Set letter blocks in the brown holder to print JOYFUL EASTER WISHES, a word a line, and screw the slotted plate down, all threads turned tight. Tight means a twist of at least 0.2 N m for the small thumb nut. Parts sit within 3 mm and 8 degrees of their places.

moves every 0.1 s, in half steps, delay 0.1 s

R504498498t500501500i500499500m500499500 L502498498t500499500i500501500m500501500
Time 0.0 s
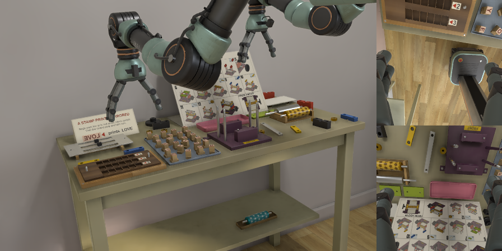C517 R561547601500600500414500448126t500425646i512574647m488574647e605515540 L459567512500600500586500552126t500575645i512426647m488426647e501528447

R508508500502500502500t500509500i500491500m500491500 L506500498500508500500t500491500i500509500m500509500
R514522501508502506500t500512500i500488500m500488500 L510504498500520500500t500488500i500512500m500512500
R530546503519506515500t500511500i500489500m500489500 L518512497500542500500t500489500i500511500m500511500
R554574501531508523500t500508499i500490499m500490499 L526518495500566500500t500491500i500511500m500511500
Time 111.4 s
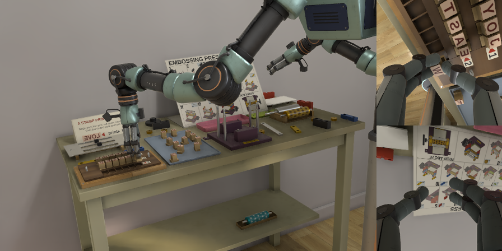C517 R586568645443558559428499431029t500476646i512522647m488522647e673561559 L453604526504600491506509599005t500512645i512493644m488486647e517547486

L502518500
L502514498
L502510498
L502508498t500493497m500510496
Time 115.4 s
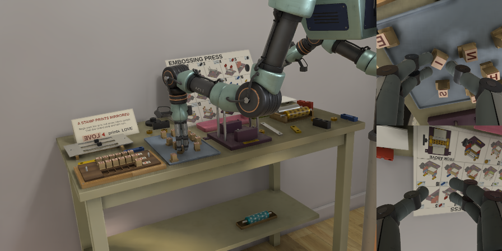C517 R586568645443558559428499431029t500476646i512522647m488522647e673561559 L488610555500600500492500600018t500518645i512483646m488483647e544561499

hold
L500500500t500495500i500505500m500505500
hold
Lt500495500m500505500
L502494498t500499500i500501500m500501500
L502482498t500496498i500503499m500502499
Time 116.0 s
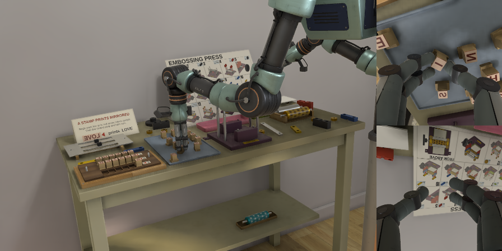C517 R586568645443558559428499431029t500476646i512522647m488522647e673561559 L488611555500600500492500600010t500514646i512486647m488488647e544561499

L502466498t500493497i500506498m500504498
L498446496500506500500t500492496i500507497m500505497
L492434490500516500500t500492497i500509497m500505498
L479450479500538500500t500494498
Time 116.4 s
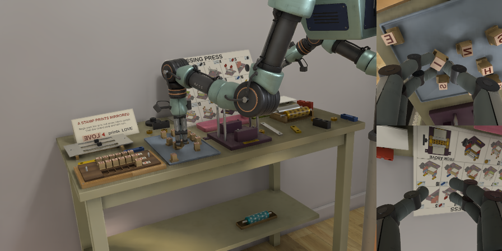C517 R586568645443558559428499431029t500476646i512522647m488522647e673561559 L487600554500600500497500600006t500512644i512485647m488492644e541560499

L464472466498562500500
L452490456498584502500
L446496451498594502500t500494498
L443498447498600502500
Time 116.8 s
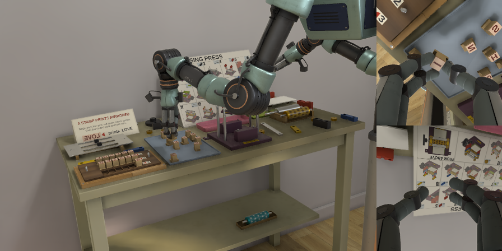C517 R586568645443558559428499431029t500476646i512522647m488522647e673561559 L477597545498600499552502585005t500512645i512486647m488493644e532557491

L443498447498602504500
L443498449500602504500i500510496m500501500
L443498449500604504500
L441498447500604504500
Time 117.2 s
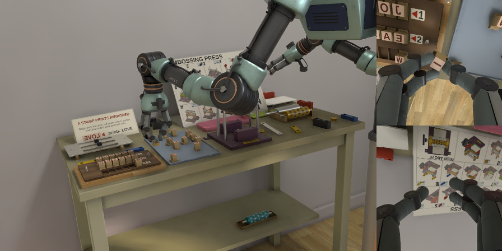C517 R586568645443558559428499431029t500476646i512522647m488522647e673561559 L466597536496600500593503536005t500512645i512486647m488493644e524551480

L443500447500602504500
L448502452502596504500
L452506456502586504500
L466514468502564502500
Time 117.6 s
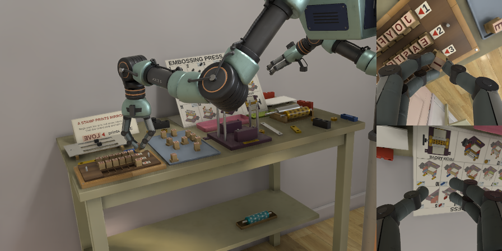C517 R586568645443558559428499431029t500476646i512522647m488522647e673561559 L452598524495600505590506457005t500512645i512486647m488494644e518544472

L481518481500542502500
L492512492500520502500
hold
L504498500
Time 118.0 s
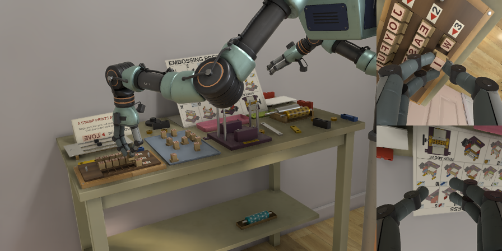C517 R586568645443558559428499431029t500476646i512522647m488522647e673561559 L449601521496600506580507441005t500512645i512486647m488494644e517543472

hold
hold
hold
hold
hold
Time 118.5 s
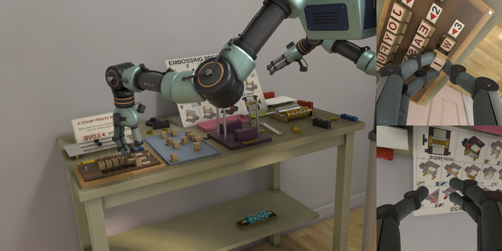C517 R586568645443558559428499431029t500476646i512522647m488522647e673561559 L449601521496600506580507441005t500512645i512486647m488494644e517543472

hold
L506498502500502496500
L508502502
L504508500502502496500
L502514498
L502516500500500500500
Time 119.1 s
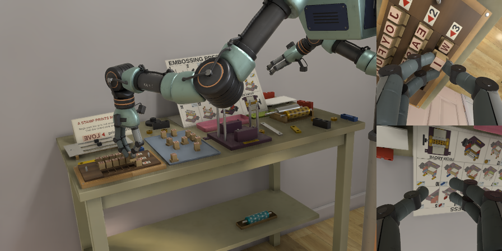C517 R586568645443558559428499431029t500476646i512522647m488522647e673561559 L450603522499600507580505440005t500512645i512486647m488494644e517544473

L504518500
L502516500
L502514500
L502510500
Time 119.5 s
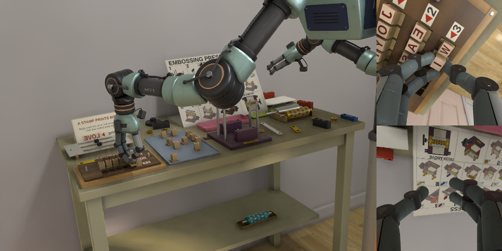C517 R586568645443558559428499431029t500476646i512522647m488522647e673561559 L450607521499600507580505440005t500512645i512486647m488494644e517545475

L504510500i500510496m500502499
hold
L502500500
hold
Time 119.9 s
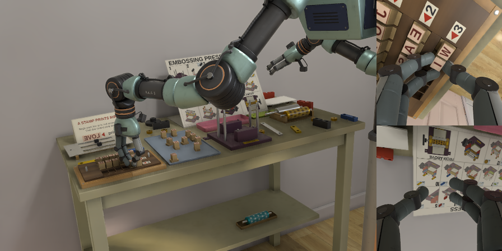C517 R586568645443558559428499431029t500476646i512522647m488522647e673561559 L450609521499600507580505440005t500512645i512486647m488494644e518545475

hold
Lt500496499i500508497m500501500
L502496500t500499499i500503499m500501500
L502494500t500501500i500499500m500499500
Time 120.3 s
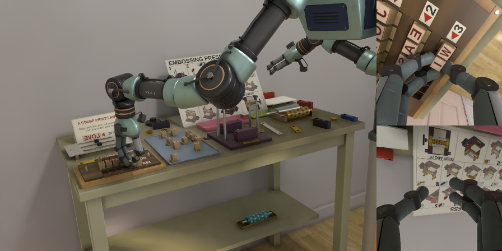C517 R586568645443558559428499431029t500476646i512522647m488522647e673561559 L450609521499600507580505440005t500512645i512486647m488494644e518545475

L502490500t500502500i500498500m500497500
L504480500t500503500i500496500m500496500
L506468504500502500500t500503500m500496500
L513460521498516500500m500497500
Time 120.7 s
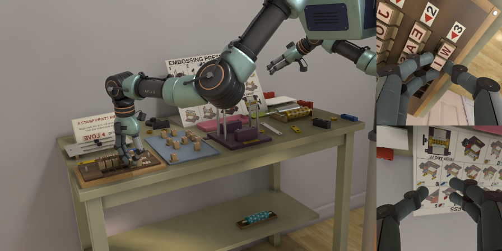C517 R586568645443558559428499431029t500476646i512522647m488522647e673561559 L450606522499600507580505440010t500515645i512483647m488492644e517544474

L522462547498532500500t500502500i500500499m500495501
L538476580498556500500i500501500m500494502
L551490608496576500500m500494502
L558498621496584502500t500501500
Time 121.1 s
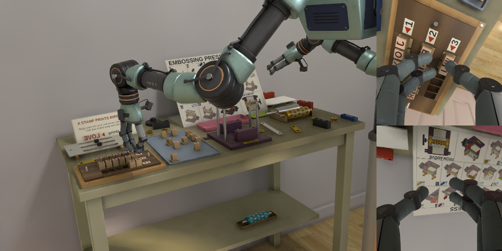C517 R586568645443558559427499431029t500476646i512522647m488522647e673561559 L456600534501600505557504418016t500517645i512482646m488486645e519549486

L562498627496588502500
L562498623496588502500
L558498617496586504500m500499501
L549506600498574504500
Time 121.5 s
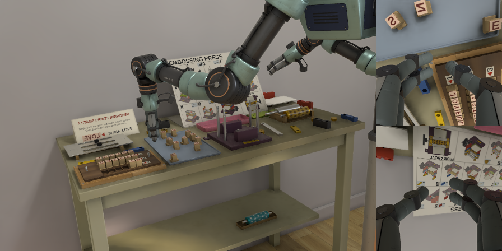C517 R586568645443558559427499431029t500476646i512522647m488522647e673561558 L468600561501600502495502400018t500518645i512483647m488484646e528552511

L538514574498556502500
L522522543500534502500
L509522516500514502500
L504514502
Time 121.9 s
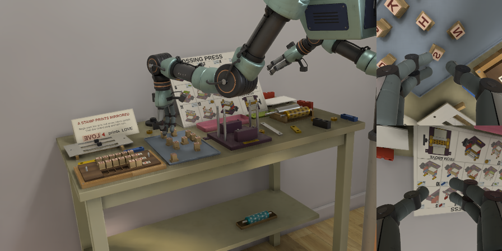C517 R586568645443558559428499431029t500476646i512522647m488522647e673561559 L475604575500600500461500408018t500518645i512483647m488483647e533551520

L502504498
L502500498
hold
hold
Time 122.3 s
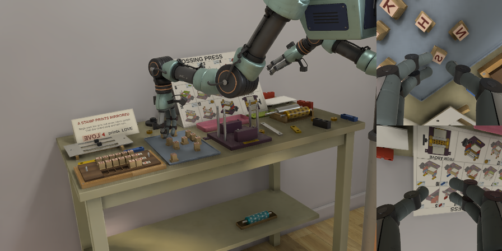C517 R586568645443558559428499431029t500476646i512522647m488522647e673561559 L475606575500600500460500408018t500518645i512483647m488483647e533552520

L500508500
L498520500
L500522498
L500516498
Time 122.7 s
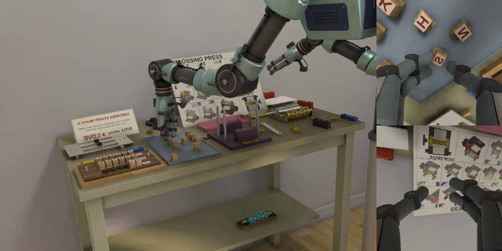C517 R586568645443558559428499431029t500476646i512522647m488522647e673561559 L475609576500600500460500408018t500518645i512483647m488483647e533551521

L502508498
hold
hold
L502500500t500496500i500505500m500505500
Lt500495500m500506500
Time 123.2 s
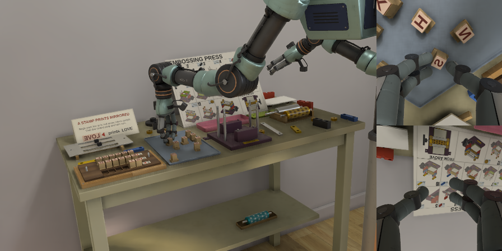C517 R586568645443558559428499431029t500476646i512522647m488522647e673561559 L475610576500600500460500408018t500518645i512483647m488483647e533551521

Li500506500m500506500
L502494498t500499500i500501499m500502499
L502484498t500497498i500504498m500502498
L502470498500498498500t500494497i500506497m500504498
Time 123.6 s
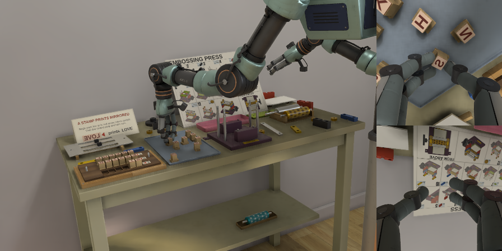C517 R586568645443558559428499431029t500476646i512522647m488522647e673561559 L475610576500600500460500408010t500515646i512486647m488489647e533551521

L498450494500496498500t500492497i500507498m500505498
L493438486500492500500i500507498
L484448465502478500500i500508497
L473470441502462498500i500510496m500502499
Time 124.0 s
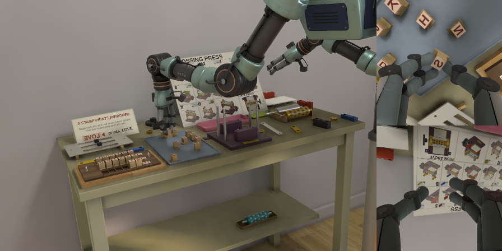C517 R586568645443558559428499431029t500476646i512522647m488522647e673561559 L474599574500600501465500406006t500512644i512486647m488493645e530551518

L458484416504444498500
L445494397504432498500i500510497m500501500
L443498389504428498500
L442498387504426500500
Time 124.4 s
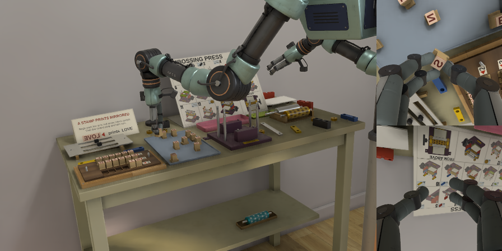C517 R586568645443558559428499431029t500476646i512522647m488522647e673561559 L464597555501600503508503400005t500512644i512486647m488494644e522551499

L445498391504426500500
L445498391504424500500
L449504400504430502500
L456510412504440502500
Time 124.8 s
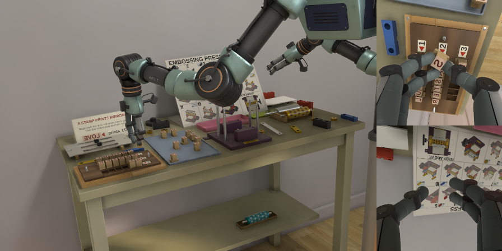C517 R586568645443558559428499431029t500476646i512522647m488522647e673561559 L451597531498600506560506420005t500512645i512486647m488494644e516544479

L471516437502458502500
L482516461502472502500
L493510482
hold
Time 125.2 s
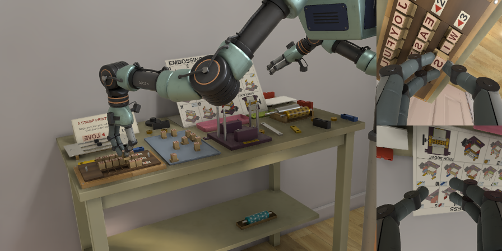C517 R586568645443558559428499431029t500476646i512522647m488522647e673561559 L445601519496600507580508440005t500512645i512486647m488494644e515542473

hold
L504508500500500498500
L504518498500498496500
L502520500
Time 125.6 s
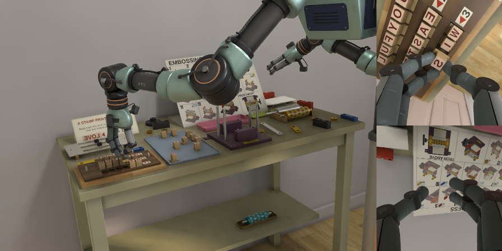C517 R586568645443558559428499431029t500476646i512522647m488522647e673561559 L445603519497600507580507441005t500512645i512486647m488494644e515542474

L502520502
L502518500
L502512500
L502510500
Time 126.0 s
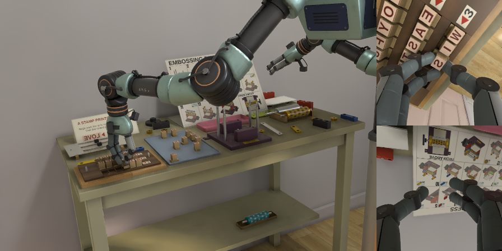C517 R586568645443558559428499431029t500476646i512522647m488522647e673561559 L444607519497600507581506441005t500512645i512486647m488494644e515543476

L504508500
L504504500i500511496m500501500
hold
hold
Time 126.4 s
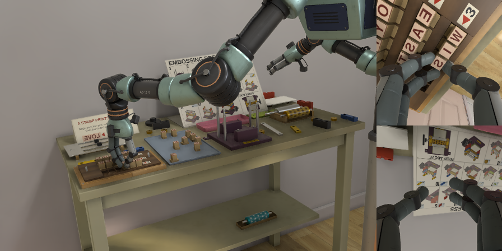C517 R586568645443558559428499431029t500476646i512522647m488522647e673561559 L445609519497600507580506441005t500512645i512486647m488495644e515543476

Lt500496499i500508497
L502496500t500499500i500503499
L502494500t500501500i500499500m500499500
L502492500t500502500i500498500m500497500
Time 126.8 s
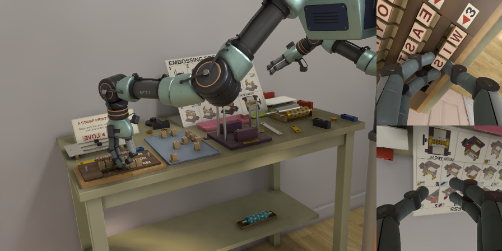C517 R586568645443558559428499431029t500476646i512522647m488522647e673561559 L444609519497600507581506441006t500513645i512486647m488495644e515543476

L502480500t500503500i500497500m500495501
L506468504t500503500i500497500
L517460517500494500500m500497500
L534464538500486500500m500494501
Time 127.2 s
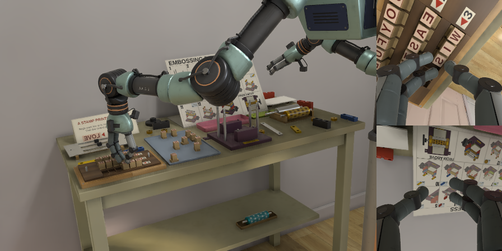C517 R586568645443558559428499431029t500476646i512522647m488522647e673561559 L446603521497600507582506442013t500517645i512482647m488491645e515543474

L555476567498478498500t500501500i500500499m500493501
L572490591496470498500t500501500
L581496604496466498500m500496501
L585498608496464498500
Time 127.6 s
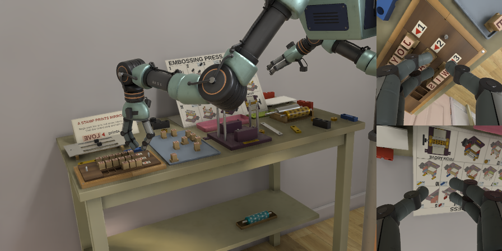C517 R586568645443558559427499431029t500476646i512522647m488522647e673561559 L460600538497600504592505460017t500518645i512483647m488484646e522551485

L587498608498464498500
L589498608498464496500
L585496606498464496500m500499500
L583498604498466496500
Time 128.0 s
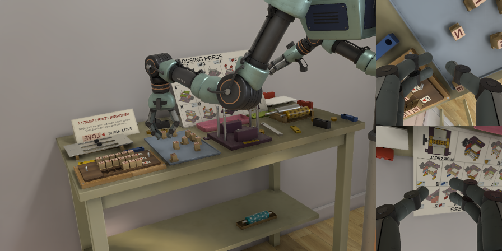C517 R586568645443558559427499431029t500476646i512522647m488522647e673561559 L478600562498600502599502487017t500518645i512482646m488484646e535557507

L570508587498472498500
L553516566498478498500
L530522535498488498500
L513522513500494500500
